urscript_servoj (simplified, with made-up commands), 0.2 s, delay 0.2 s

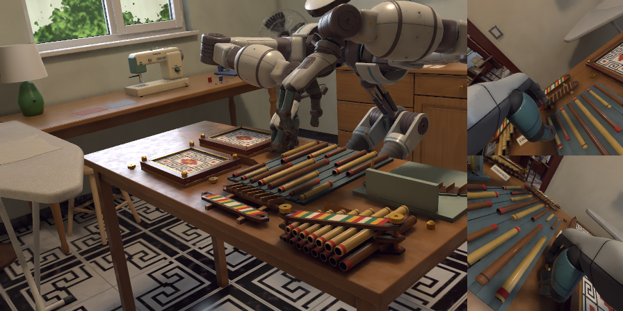R joints 138 9 -101 110 57 -77 94, 650 233 799, 1 0 -100, 97 26 1, 10, tips 24 37 133, 26 79 135, 9 54 93. L joints 148 71 -96 93 83 -68 23, 816 507 976, 0 0 -100, -100 -1 0, 58, tips 22 -19 153, 30 -97 155, 6 -97 155. Torso joints 235. Base. Camera 1543 1336 1265, -50 -81 -31, -82 56 -10
right: servoj([2.4027, 0.1513, -1.7672, 1.9235, 0.9946, -1.3502, 1.6362])
right: rq_move(234)
right: set_thumb([0.024, 0.037, 0.133])
right: set_index([0.026, 0.079, 0.135])
right: set_middle([0.009, 0.054, 0.093])
left: servoj([2.5876, 1.2457, -1.6826, 1.6178, 1.4440, -1.1802, 0.4097])
left: rq_move(131)
left: set_thumb([0.022, -0.019, 0.153])
left: set_index([0.030, -0.097, 0.155])
left: set_middle([0.006, -0.097, 0.155])
set_torso([0.235])
set_base([0.000, 0.000, 0.0000])

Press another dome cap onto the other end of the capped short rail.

right: servoj([2.3962, 0.1513, -1.7655, 1.9229, 0.9890, -1.3531, 1.6352])
right: rq_move(235)
right: set_thumb([0.024, 0.036, 0.133])
right: set_index([0.027, 0.080, 0.135])
right: set_middle([0.009, 0.054, 0.092])
left: servoj([2.5859, 1.2457, -1.6833, 1.6178, 1.4435, -1.1774, 0.4100])
left: set_thumb([0.021, -0.019, 0.153])
set_torso([0.236])
